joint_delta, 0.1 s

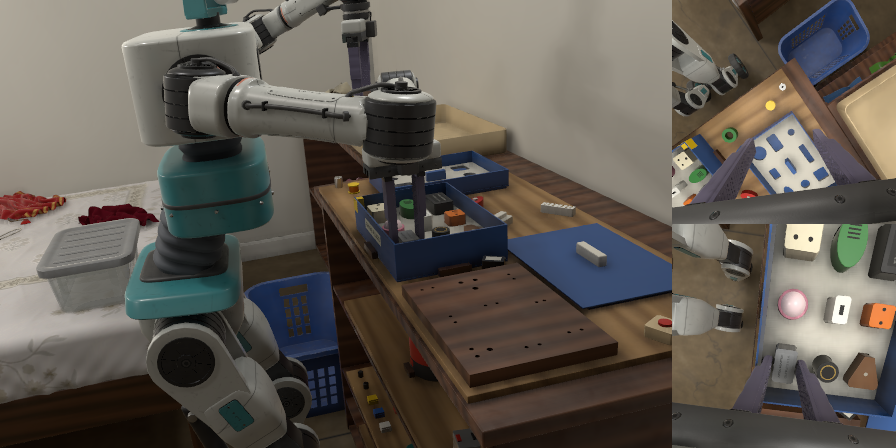R joints 82 39 -89 120 -97 90 -13, 366 -128 78, 0 0 -100, 100 7 0, 37. L joints 107 72 -83 106 102 -111 14, 392 382 264, -1 0 -100, 37 93 0, 88. Torso joints 351. Base. Camera 132 -1187 510, 10 93 -35, 99 -14 -10

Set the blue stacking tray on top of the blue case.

R557508547506581549497509 L478477473485476549278463 B500500500
